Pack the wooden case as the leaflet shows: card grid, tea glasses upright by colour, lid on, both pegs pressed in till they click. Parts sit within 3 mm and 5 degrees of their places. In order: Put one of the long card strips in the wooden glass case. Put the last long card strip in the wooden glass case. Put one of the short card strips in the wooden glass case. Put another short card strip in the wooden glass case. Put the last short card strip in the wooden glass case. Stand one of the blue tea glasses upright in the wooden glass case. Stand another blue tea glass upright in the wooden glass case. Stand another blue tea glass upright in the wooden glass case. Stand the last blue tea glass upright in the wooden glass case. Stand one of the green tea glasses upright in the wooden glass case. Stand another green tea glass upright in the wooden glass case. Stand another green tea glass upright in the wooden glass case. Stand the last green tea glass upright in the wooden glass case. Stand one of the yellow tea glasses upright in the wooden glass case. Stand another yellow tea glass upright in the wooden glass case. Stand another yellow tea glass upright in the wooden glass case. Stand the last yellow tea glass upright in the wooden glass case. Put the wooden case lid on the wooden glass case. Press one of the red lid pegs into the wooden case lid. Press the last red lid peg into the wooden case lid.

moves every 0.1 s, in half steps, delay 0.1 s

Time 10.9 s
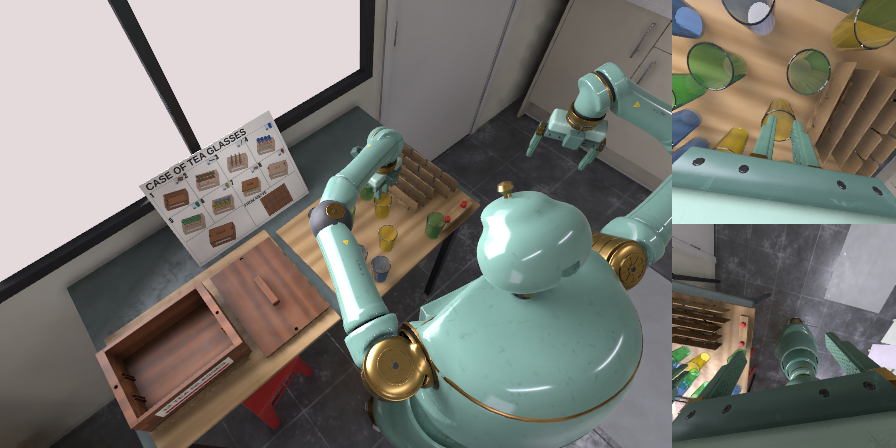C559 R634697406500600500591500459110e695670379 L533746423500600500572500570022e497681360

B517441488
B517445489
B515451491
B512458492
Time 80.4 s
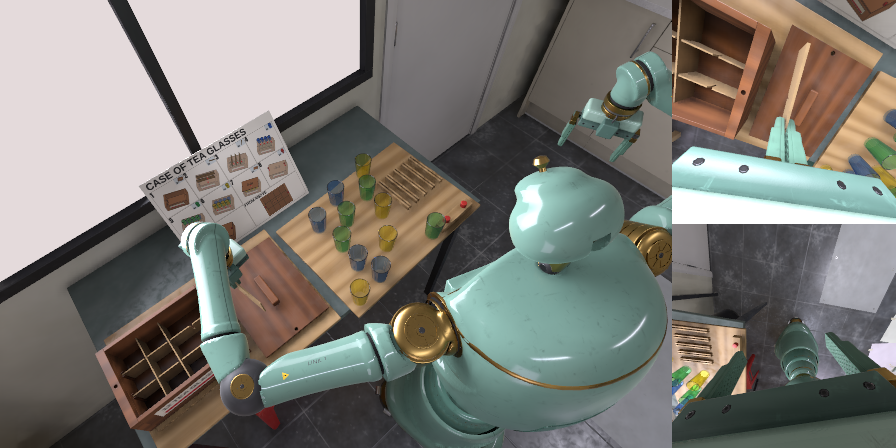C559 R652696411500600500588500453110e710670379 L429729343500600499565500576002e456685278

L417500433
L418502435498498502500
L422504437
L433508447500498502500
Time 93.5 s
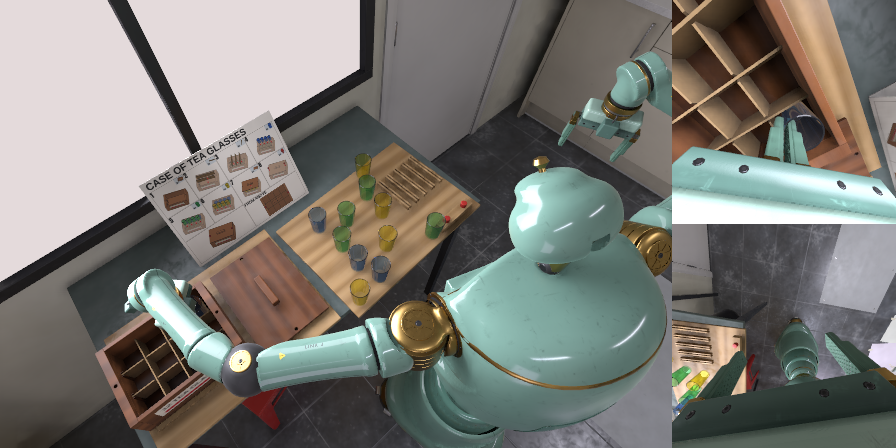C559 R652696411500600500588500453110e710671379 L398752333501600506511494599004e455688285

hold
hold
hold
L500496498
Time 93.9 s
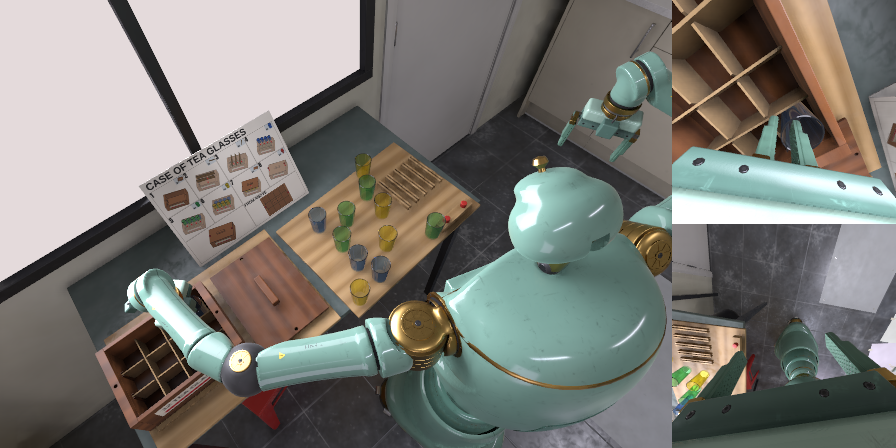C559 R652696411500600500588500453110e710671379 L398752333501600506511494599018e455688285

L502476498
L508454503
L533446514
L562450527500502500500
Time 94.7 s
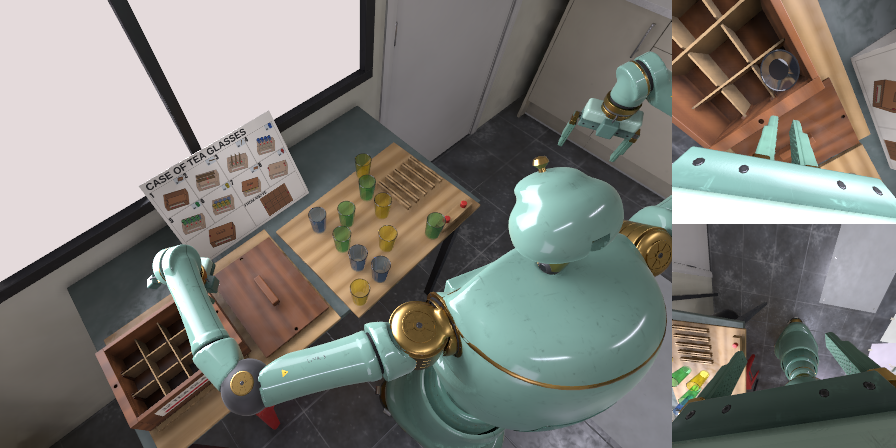C559 R652696411500600500588500453110e710671379 L417739342500600505515495599018e456686278

L598500543498518500500
L598500545496518500500
L598502545496518500500
L598502545498520500500
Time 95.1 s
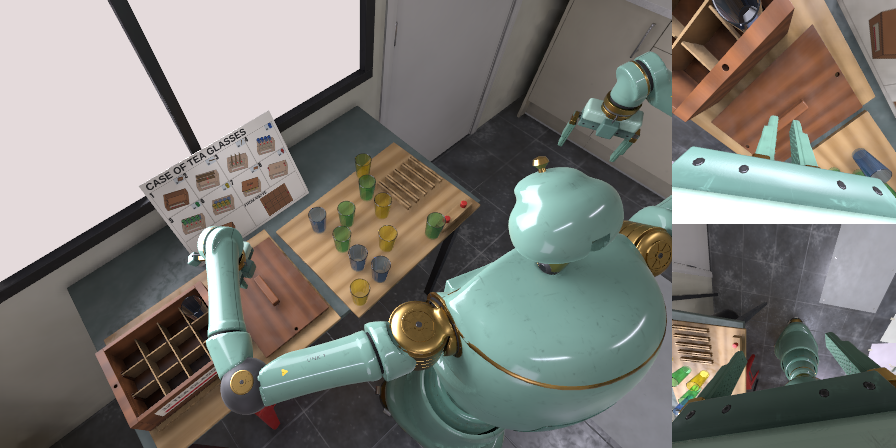C559 R652696411500600500588500453110e710671379 L435739350499600504527497596018e456686278

Re498500500 L596500542498520500500e492492537
L596500542496518498500
L598498545498518500500
L598502545498518500500
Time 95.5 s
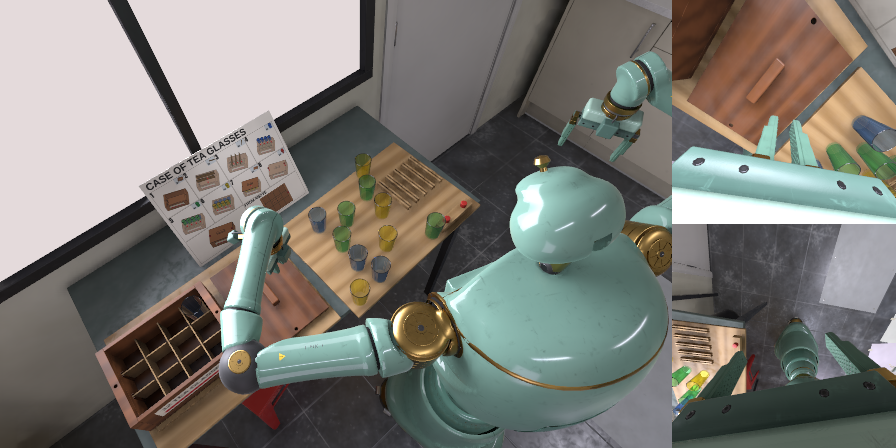C559 R652696411500600500588500453110e710670379 L456739360499600502540499592018e454685286

L596500544498518500500
L594498542496518500500e500488574
L594498542498518500500
L596498542498518500500
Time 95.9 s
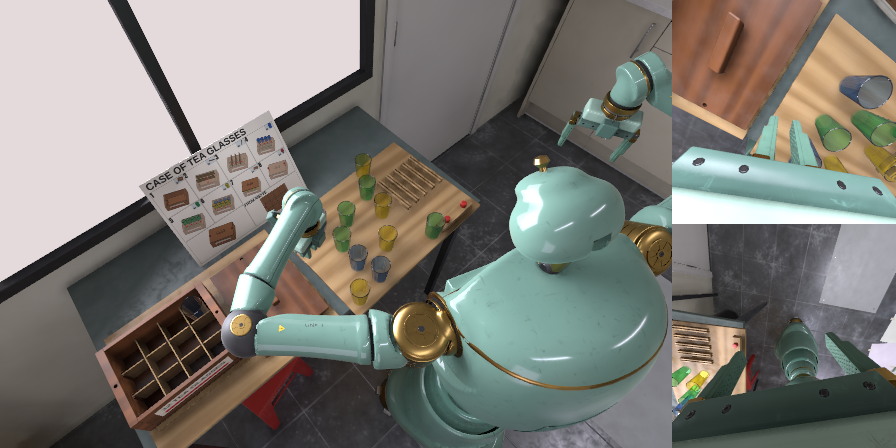C559 R652696411500600500588500453110e710671379 L480739371498600499554502584018e454684301

L596500542498518500500
L594500542498518502500
L594500542498518502500
L596498544498518500500
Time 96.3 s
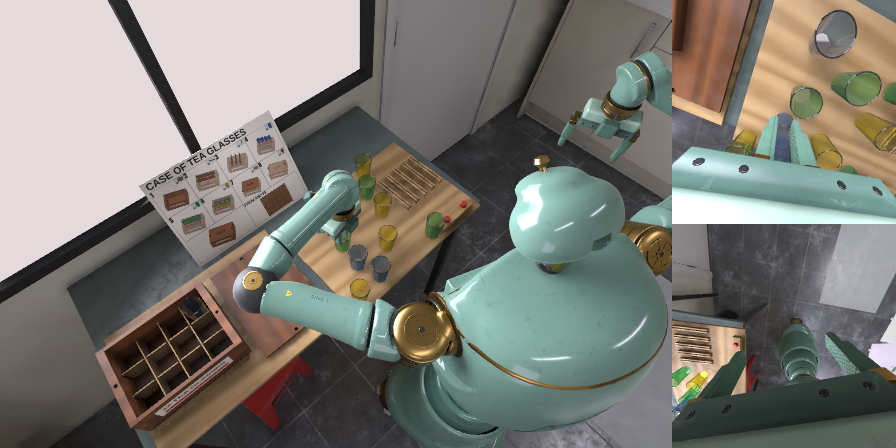C559 R652696411500600500588500453110e710671379 L501739381496600498565504576018e457682321

L596498544498518500500
L594498542498518500500
L594500542498516500500
L594504542500514500500
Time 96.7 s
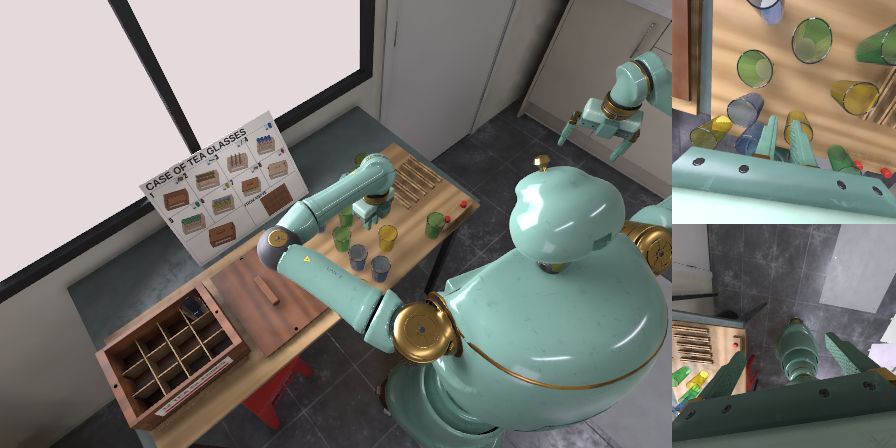C559 R652696411500600500588500453110e710671379 L519739389495600496573506568018e468680342

L588514542500510500500
L581522537
L556530526502502498500
L529532513
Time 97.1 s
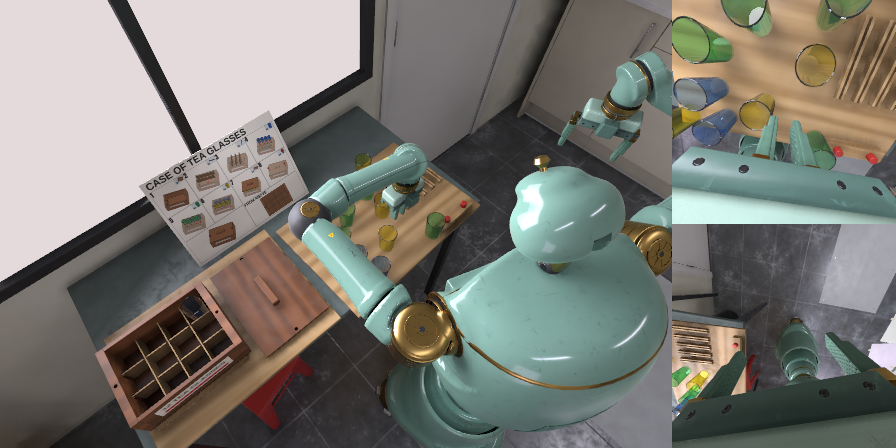C559 R652697411500600500588500453110e710671379 L540743399494600495578507562018e483680358

L510522505e507524507
Le498514500
L500500500500500500500
hold
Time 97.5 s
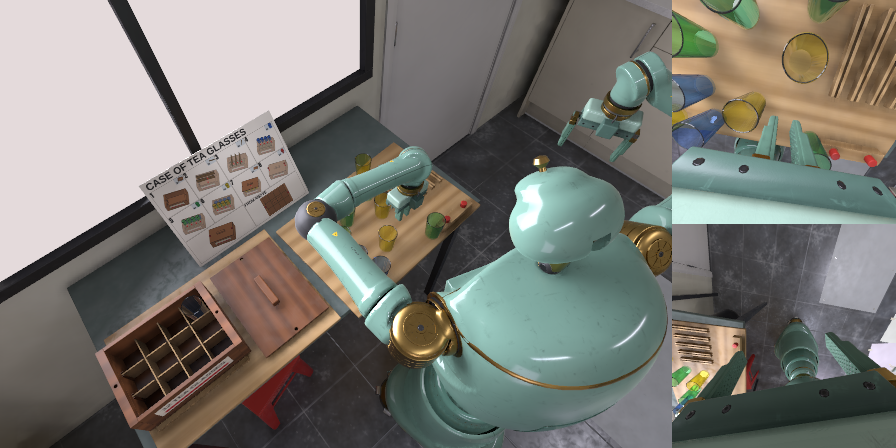C559 R652697411500600500588500453110e710671379 L542747400495600496579506562018e486684361

hold
hold
B498506500
B494517500
L494498495 B489527501
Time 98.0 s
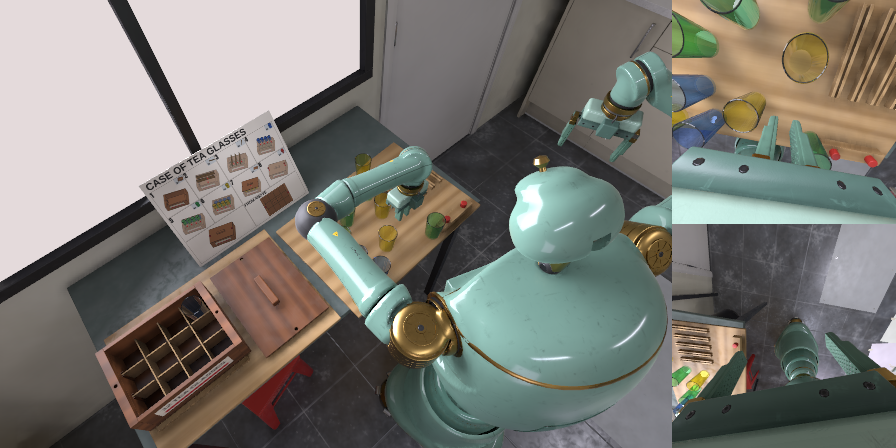C559 R652697410500600500588500453110e710671379 L542747400494600496579507562018e485684360

B486536501
B484542501
B483544501
B484542501
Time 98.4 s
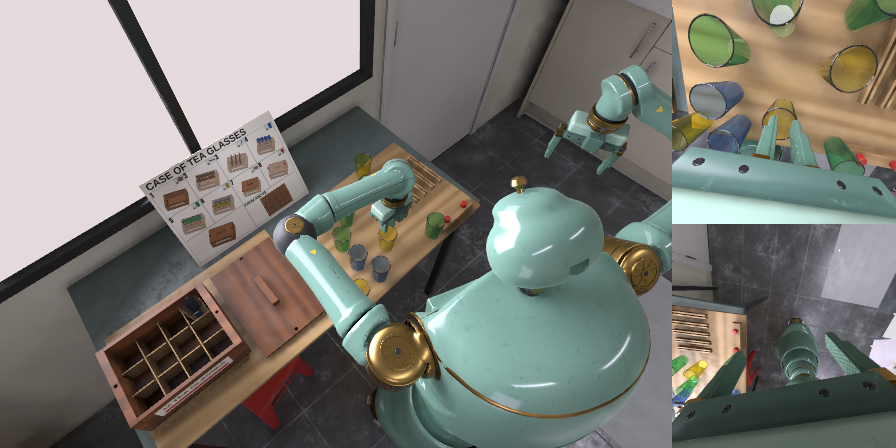C559 R639696400500600500588500453110e697671369 L529746389495600496578507562018e473684349

B486537501
B488530501
B492520500
B497509500
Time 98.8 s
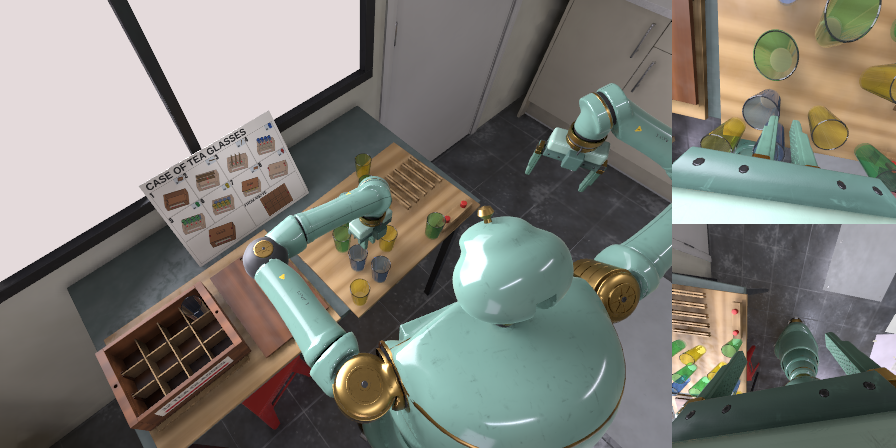C559 R625696388501600500588500453110e684671358 L515746377495600496578506562018e459684338

hold
hold
hold
hold
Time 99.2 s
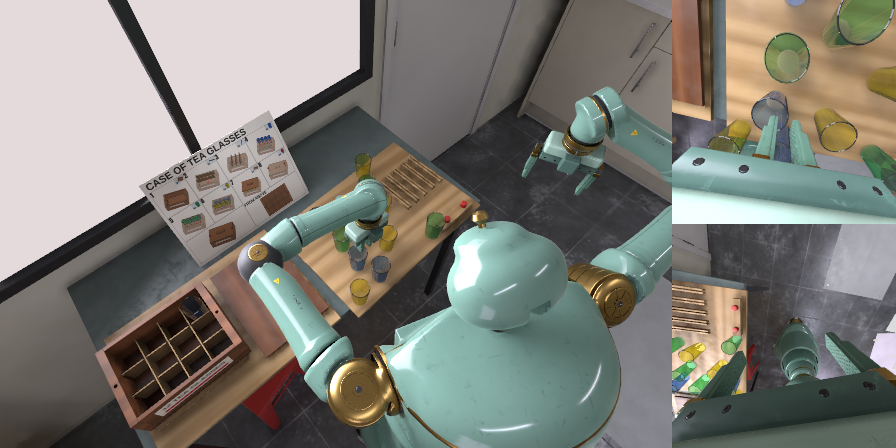C559 R623697387500600500588500453110e682671356 L514747376495600496578507562018e457684336

hold
hold
L500518502
L500534502
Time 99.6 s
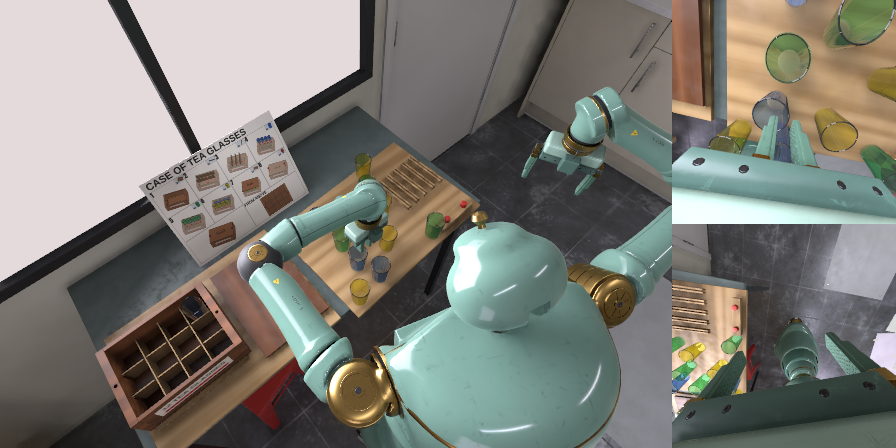C559 R623697387500600500588500453110e682671356 L514746376495600496578507562018e457684336

L500536500
L500528498
L500514498
L500504498
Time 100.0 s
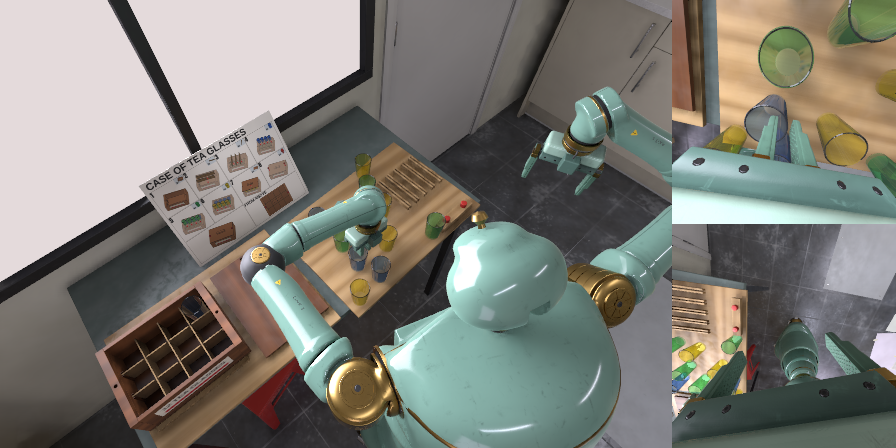C559 R623697387500600500588500453110e682671356 L513753376495600496578507562018e458689336

hold
hold
L500498500500500500482
hold
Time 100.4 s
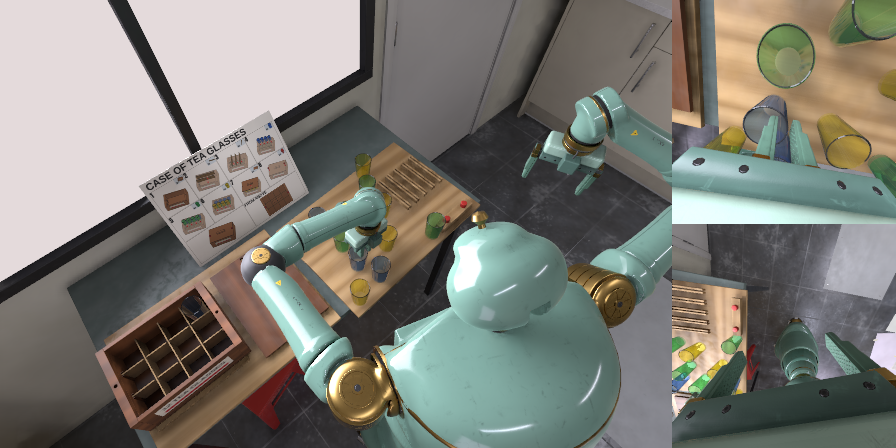C559 R623696387500600500588500453110e682671356 L514754376495600496578507562018e458689336

hold
hold
L500496498
L500480498
L500460500
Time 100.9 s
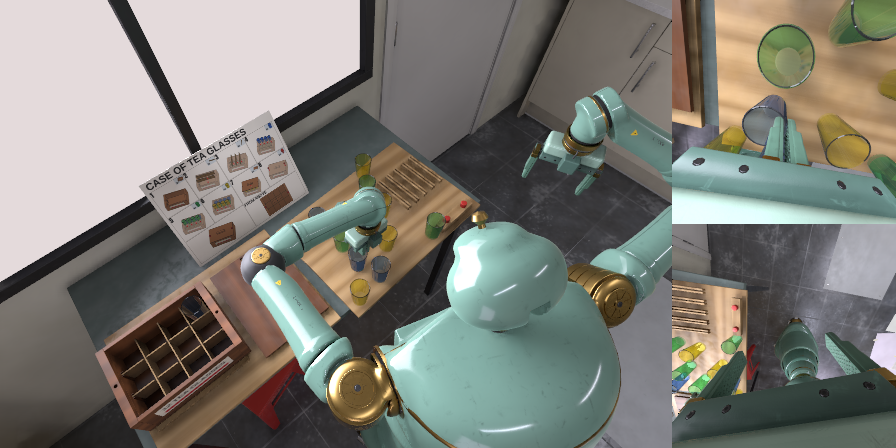C559 R623697387500600500588500453110e682671356 L513754376495600496578507562004e458689336

L500434500
L498412498
L489402493
L473404485e482440476
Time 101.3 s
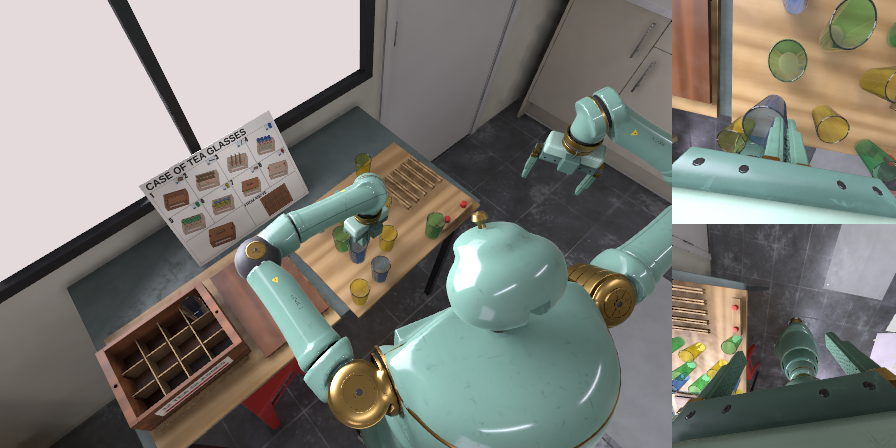C559 R623697387500600500588500453110e682671356 L513738376495600496578506562004e457679336

L444422474498502502500e460458458
L419446463
L406472460500502500500
L402488457500504500500
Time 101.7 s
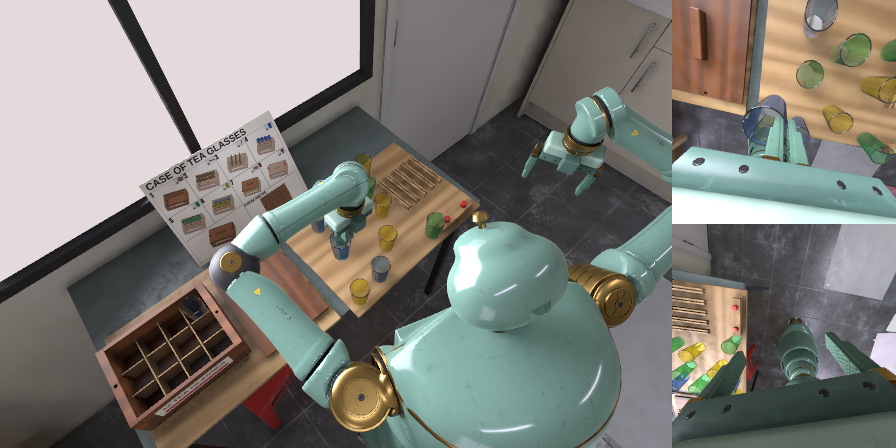C559 R623697387500600500588500453110e682671356 L502724371494600496579507561004e449669327

L400496455498506502500
L400498455498506502500
L400500455498506500500e451526416
L398500455498506500500
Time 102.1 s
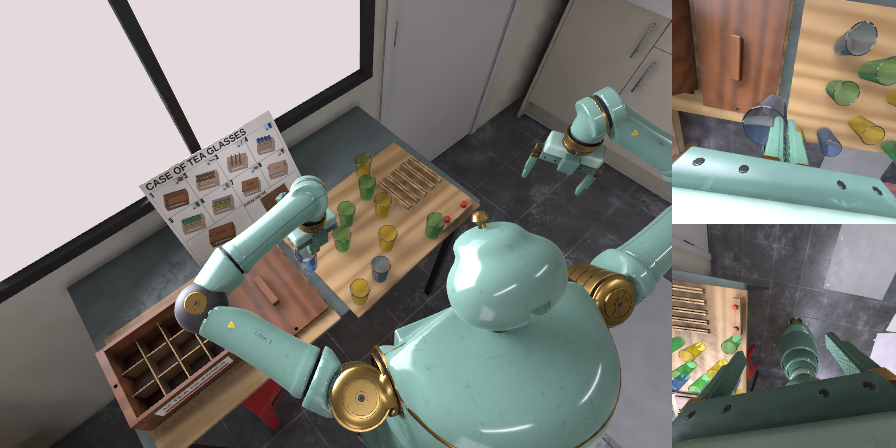C559 R623697387500600500588500453110e682671356 L478722361495600497581506558004e436671309

L398500455498506502500
L400500455498506502500
L398500455500506502500
L398500455500506502500
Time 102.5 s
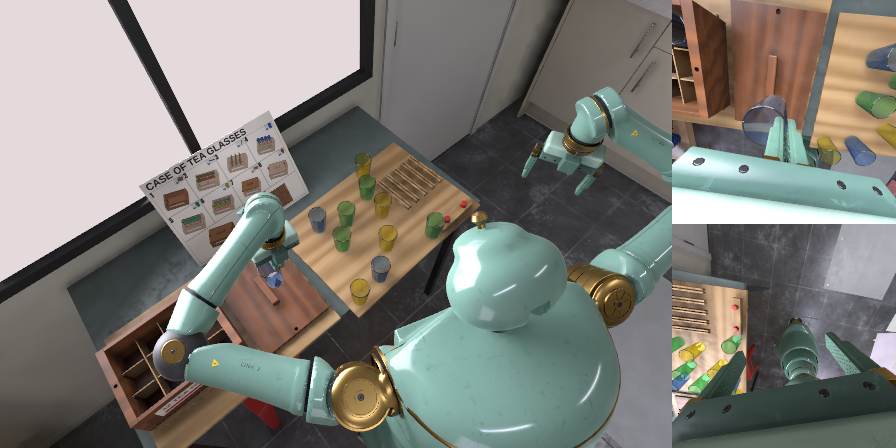C559 R623696387500600500588500453110e682671356 L456722351495600496584506554004e428676291

L398500455498506502500
L398500455498506502500
L398500455500506502500
L398500455500506502500
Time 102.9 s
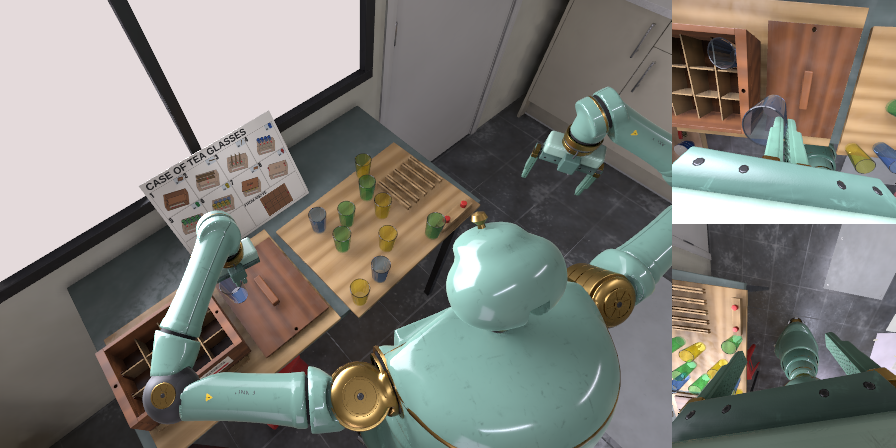C559 R623696387500600500588500453110e682671356 L434722342495600496587507549004e426680275

L400500455
L400502455498504502500
L398500455500506502500
L398500455500506500500
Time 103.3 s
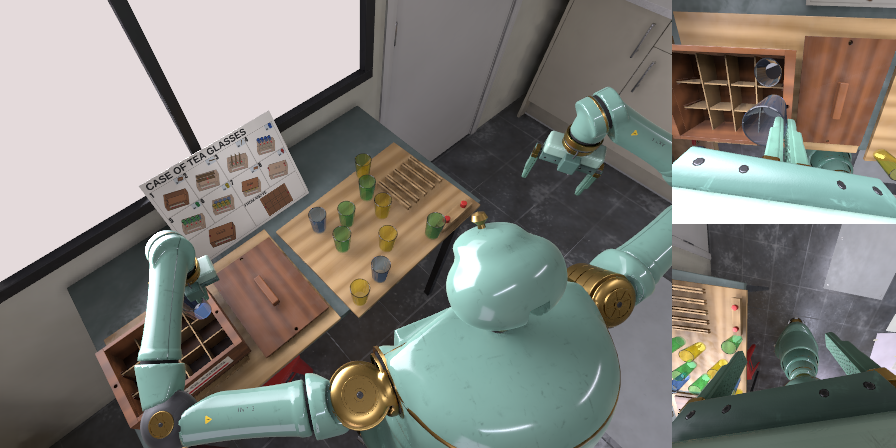C559 R623696387500600500588500453110e682671356 L415722333494600496588507547004e426683265

L398500453500506502500
L400500455500506502500
L398500455498506502500
L400500455498506502500
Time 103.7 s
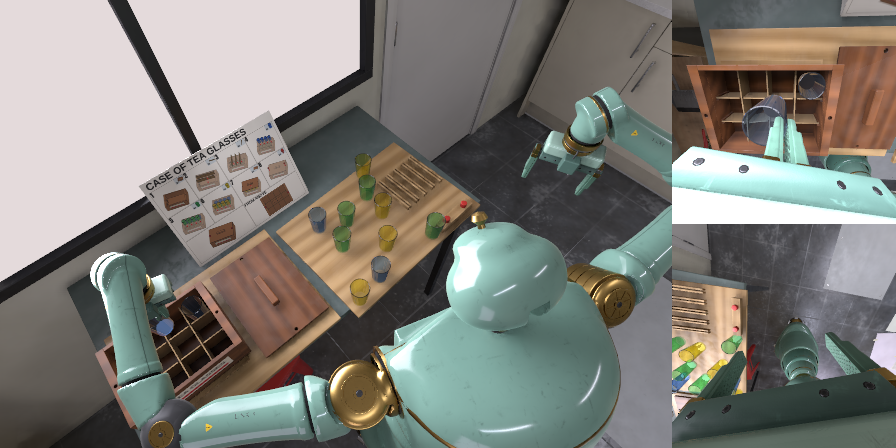C559 R623696387500600500588500453110e682671356 L391722323495600496591506542004e427683262

L404502456500504504500
L408504460
L427508466
L450510477
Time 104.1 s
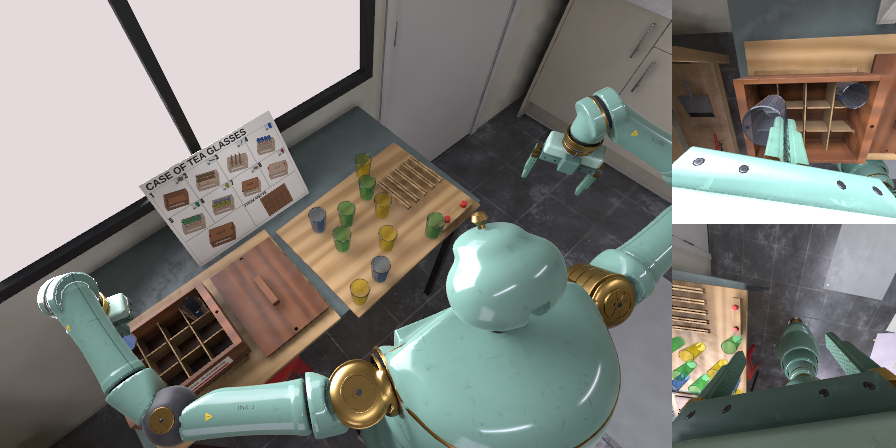C559 R623696387500600500588500453110e682671356 L371723314495600496592506539004e426683267

L475510487
L490508495
L498506498
L500504500
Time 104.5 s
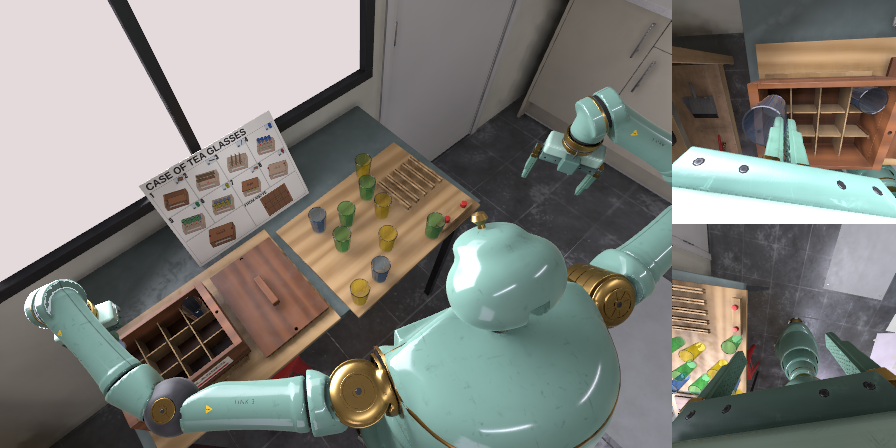C559 R623696387500600500588500453110e682671356 L366725312494600496592507539004e426683270

hold
hold
hold
L502524496
L503550492
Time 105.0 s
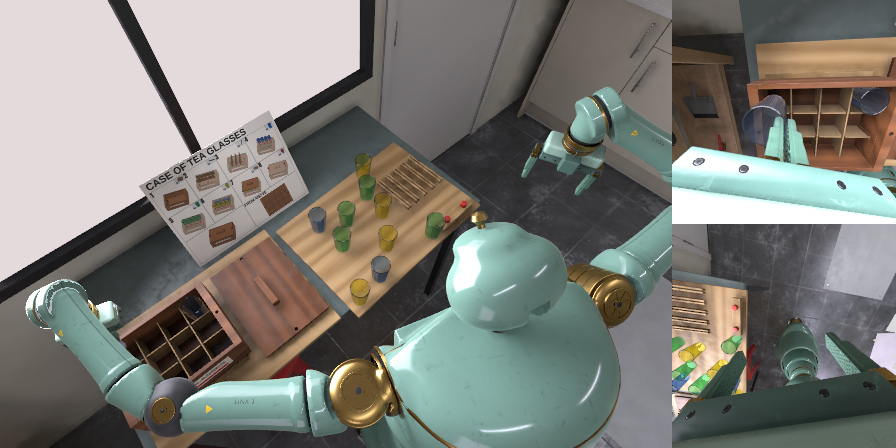C559 R623696387500600500588500453110e682671356 L366726312494600496592507539004e426683270

L501570492500500502500
L500580498
L502578498
L502564500
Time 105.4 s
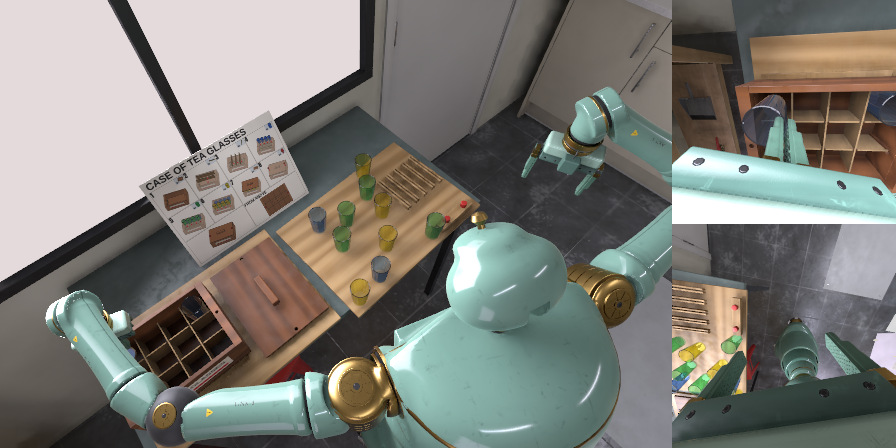C559 R623696387500600500588500453110e682671356 L366741311493600495592508539004e426687267

L500544498
L500524498
L500510498
hold
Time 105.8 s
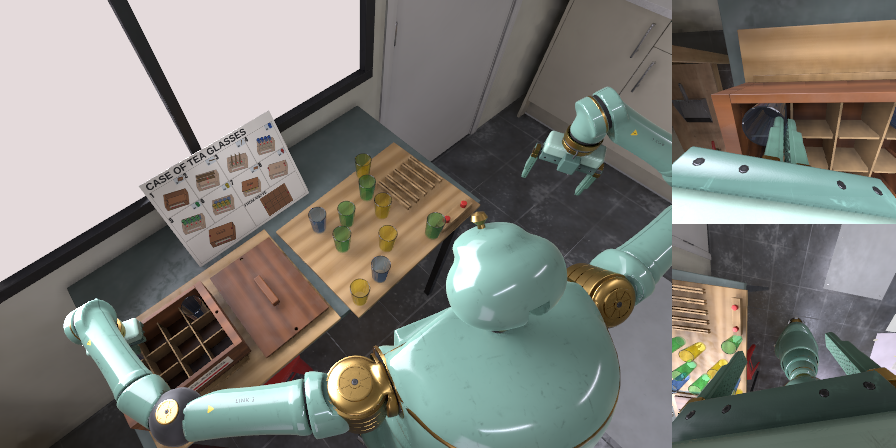C559 R623696387500600500588500453110e682671356 L366751311493600496592508539004e426690267

hold
L500498500500500500514
hold
hold
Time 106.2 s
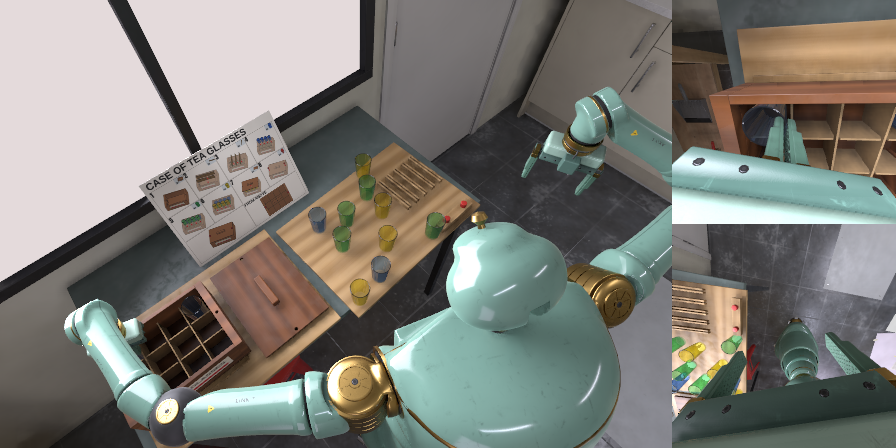C559 R623696387500600500588500453110e682671356 L366752311493600496592508539017e426690267

hold
L500496500
L502476500
L508454505e501482492
L532446521
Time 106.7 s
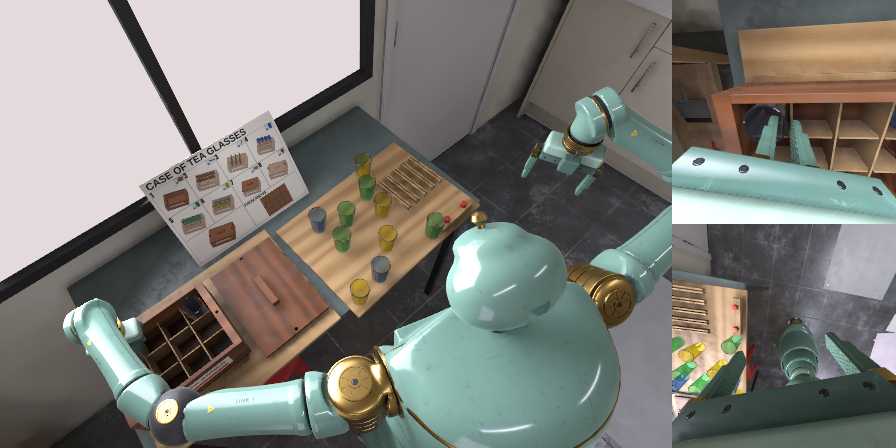C559 R623696387500600500588500453110e682671356 L366751311493600496592508539018e426689267

L558452542
L574468558500496498500
L582484565500492496500
L585496569502488496500
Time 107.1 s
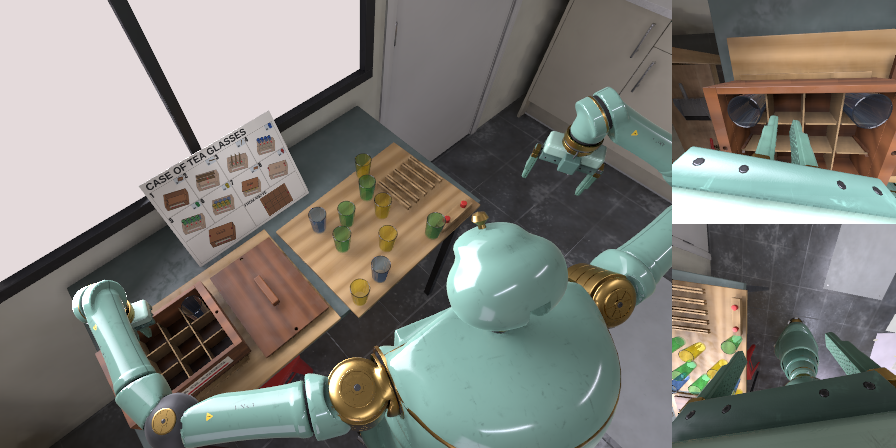C559 R623696387500600500588500453110e682671356 L375740317493600496591508540018e426686264

L585500569502486496500
L585500567503486494500
L587500568503488494500
L587500570503488494500
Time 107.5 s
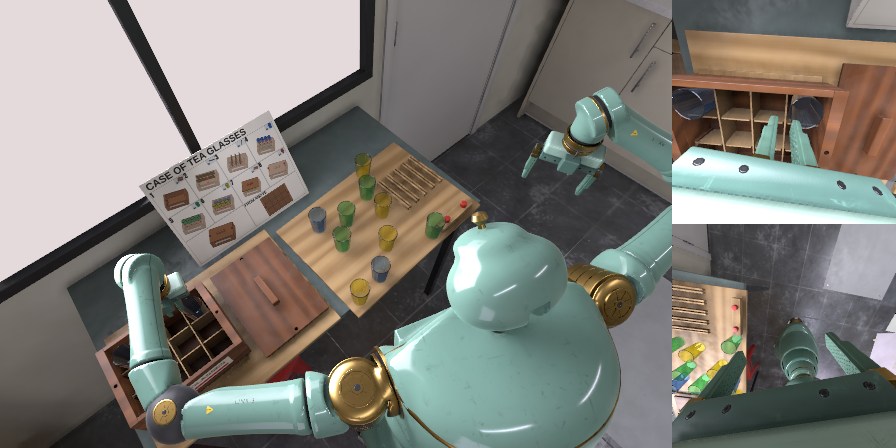C559 R623696387500600500588500453110e682671356 L395739334495600497587506549018e426686268

L585500567503486494500e499492546
L585500567502486496500
L585498567502486496500
L585498567504486496500
